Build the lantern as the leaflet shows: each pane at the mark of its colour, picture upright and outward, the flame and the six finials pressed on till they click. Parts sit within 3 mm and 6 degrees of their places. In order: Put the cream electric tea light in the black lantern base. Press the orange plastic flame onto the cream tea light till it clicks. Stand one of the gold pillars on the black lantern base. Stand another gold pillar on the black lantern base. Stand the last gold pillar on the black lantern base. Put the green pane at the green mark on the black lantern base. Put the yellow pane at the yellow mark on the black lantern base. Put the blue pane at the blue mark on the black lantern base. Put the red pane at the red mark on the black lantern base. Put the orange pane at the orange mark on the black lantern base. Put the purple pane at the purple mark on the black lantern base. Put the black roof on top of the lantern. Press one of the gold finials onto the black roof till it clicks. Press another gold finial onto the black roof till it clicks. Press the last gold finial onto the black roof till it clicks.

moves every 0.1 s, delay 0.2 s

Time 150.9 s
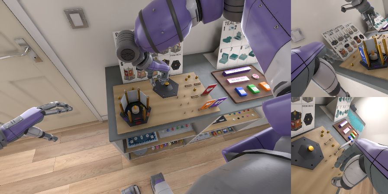C555 R519594339512599489586496550023t515528625i523566626m507565625r490540566e558510323 L422599292538588527466541415096t515512623i521394624m504394625r487393622e416590195 E479555

R551506510499473498500e567517477
R552506510500473498500e574525465
R551505510500473498500e572528454
R553506510500472497500e568530442
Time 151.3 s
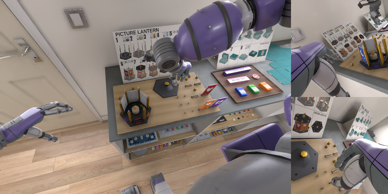C555 R542596344518598493558495582023t515528625i523566626m507565625r490540566e588515312 L422599292538588527466541415096t515512623i521394624m504394625r487393622e416590194 E479555

R553507510501472497500e560530433
R553505510502472498500e548523429
R554506510501472498500
R552505511501473498500
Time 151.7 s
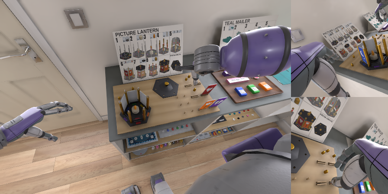C555 R562599348523597501524494597023t515528625i523566626m507565625r490540566e609525293 L421599292538588527466541415096t515512623i521394624m504394625r487393622e416590195 E479555

R543508509502479498500
R533513507502484499500
R518522504501491500500
R507529502
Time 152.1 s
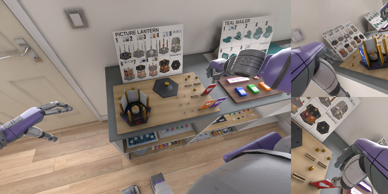C555 R585603353524596512482492598023t515528625i523566626m507565625r490540566e621530266 L422599292538588527466541415096t515512623i521394624m504394625r487393622e416590195 E479555

R502526501500500500500
R500518500
R500509500500500500500
hold
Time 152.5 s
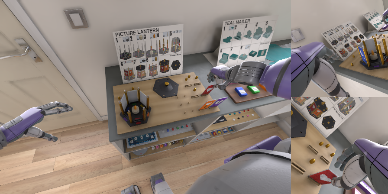C555 R588612354523596513477492597023t515528625i523566626m507565625r490540566e620530270 L422599292538588527466540415096t515512623i521394624m504394625r487393622e416590195 E479555

hold
Rt500504500i500496500m500498500
Rt500506500i500494500m500495500
Rt500506500i500494500
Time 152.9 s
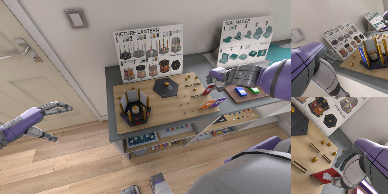C555 R588615354523596513477492597023t515528625i523566626m507565625r490540566e620530271 L422599292538588527466540415096t515512623i521394624m504394625r487393622e416590195 E479555

Rt500506500i500494500m500495500
Rt500505500i500494500m500495500
Rt500505499i500494499m500495500
Rt500506499i500493499m500495500
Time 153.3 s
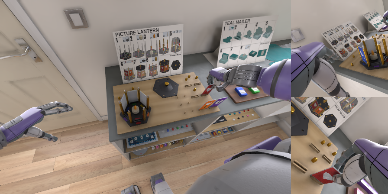C555 R588615354523596513477492597007t515536625i524557626m507559625r490540566e620530271 L422599292538588527466540415096t515512623i521394624m504394625r487393622e416590195 E479555

Rm500495500
Rt499500500i500499500m500495500
Rt500504498i499498499m500499499
Rt501511496i498495498m499497498r500500498
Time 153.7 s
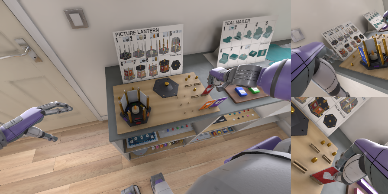C555 R588615354523596514477492597002t515537625i524553626m507554626r490540566e620530271 L422599292538588527466540415096t515512623i521394624m504394625r487393622e416590195 E479555

Rt502518493i498493497m499495496r500500497
Ri498492497
R500498500r500500497
R500488499t502515495r500500497
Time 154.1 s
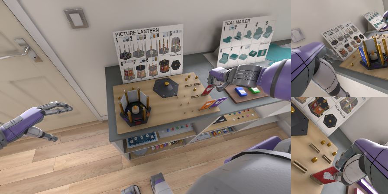C555 R588615354523596513477492597000t515539624i523553625m506554625r490540563e620530271 L422599292538588527466540415096t515512623i521394624m504394625r487393622e416590195 E479555

R499478500
R493471502r500501497
R483469503
R469475505
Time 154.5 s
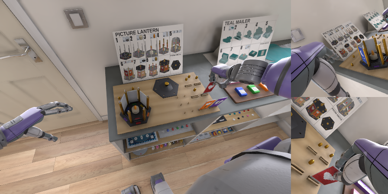C555 R587606354523596514477492597000t515539624i523554626m506554625r490541560e621530268 L422599292538588527466540415096t515512623i521394624m504394625r487393622e416590195 E479555

R457483507t501514495r500501498
R451486506
R449486503
R449485499r500501499
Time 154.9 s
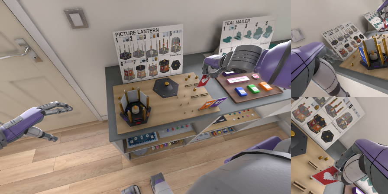C555 R570597356523596513477492597000t515539624i523554626m506554625r490542557e618528277 L422599292538588527466540415096t515512623i521394624m504394625r487393622e416590195 E479555

R450485496
R452486493
R454486491e477492533
R454485487e474490533
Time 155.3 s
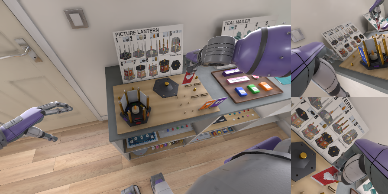C555 R549591355523596514477492597000t515539624i523554626m506554625r490543556e609526292 L422599292538588527466540415096t515512623i521394624m504394625r487393622e416590195 E479555

R457485484
R456486480
R458486477
R459486474
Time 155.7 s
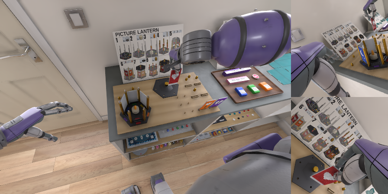C555 R529584348523596514477492597000t515539624i523554626m506554625r490543556e597523306 L422599292538588527466540415096t515512623i521394624m504394625r487393622e416590195 E479555

R461486472e460489526
R462485468e456487524
R463485465
R464486462499499500500e446484518
